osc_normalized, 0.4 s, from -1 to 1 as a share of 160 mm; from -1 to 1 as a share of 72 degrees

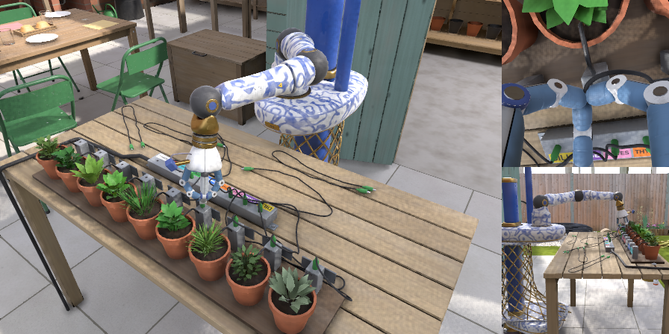R 691 141 118, 24 6 -97, -66 -72 -21, 1, tips 0 -7 132, 10 4 132, -9 2 132. Base. Camera 1183 677 736, -64 -49 -58, -60 80 -1

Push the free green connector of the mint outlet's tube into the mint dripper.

[-0.011, -0.004, -0.027, -0.042, 0.151, 0.011, 1.00, 0.000, 0.000, 0.000, 0.000, 0.000, 0.000, 0.000, 0.000, 0.000, 0.000, 0.000, 0.000]
